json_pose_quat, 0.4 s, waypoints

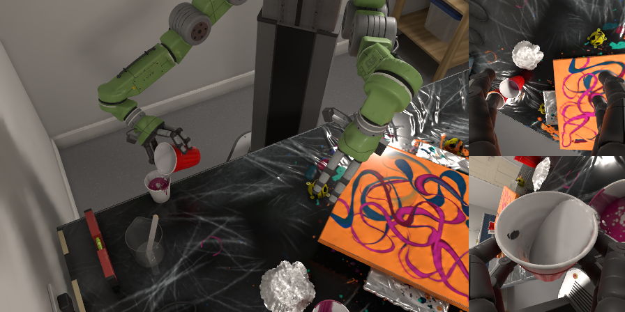R 500 -200 132, 24 86 -45, 33 -51 -79, 69, tips 18 -43 146, 18 43 147, -18 39 146, -18 -39 146. L 587 244 376, 7 -14 -99, -95 29 -11, 126, tips 18 74 147, 18 -74 147, -18 -74 147, -18 74 147. Camera 1188 201 1152, -58 -19 -79, -32 95 1
{"right": {"position": [0.500, -0.200, 0.132], "rotation": [0.487, -0.848, -0.087, -0.192], "gripper": 0.069, "thumb": [0.018, -0.043, 0.146], "index": [0.018, 0.043, 0.147], "middle": [-0.018, 0.039, 0.146], "ring": [-0.018, -0.039, 0.146]}, "left": {"position": [0.587, 0.244, 0.376], "rotation": [0.013, 0.591, -0.802, 0.079], "gripper": 0.126, "thumb": [0.018, 0.074, 0.147], "index": [0.018, -0.074, 0.147], "middle": [-0.018, -0.074, 0.147], "ring": [-0.018, 0.074, 0.147]}}

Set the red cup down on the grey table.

{"right": {"gripper": 0.055, "thumb": [0.018, -0.038, 0.146], "index": [0.018, 0.033, 0.146], "middle": [-0.018, 0.029, 0.145], "ring": [-0.018, -0.030, 0.145]}, "left": {"rotation": [0.013, 0.591, -0.803, 0.079]}}
